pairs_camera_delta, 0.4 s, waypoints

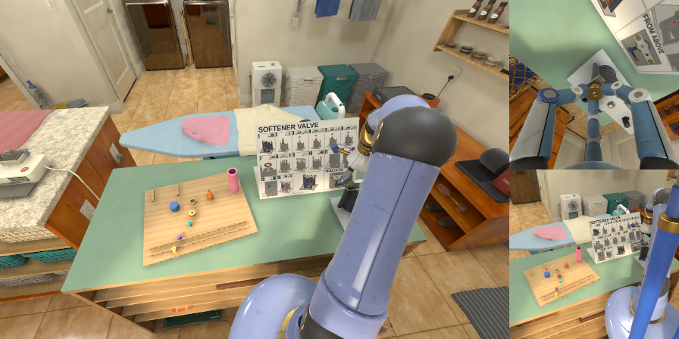R 341 47 774, 0 70 71, 89 -33 33, 18, tips 0 -17 145, 16 10 144, -13 6 144. Base. Camera 750, 0 -70 -72

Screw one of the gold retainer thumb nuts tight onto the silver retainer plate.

position x=+0 y=-2 z=+1 rotation rx=+0.3 ry=+13.5 rz=+13.7 grip=-4 thumb thumb_x=+0 thumb_y=+25 thumb_z=-16 index index_x=-31 index_y=-20 index_z=-25 middle middle_x=+30 middle_y=-16 middle_z=-24 | base forward=+0 left=+0 turn_left=+0.0
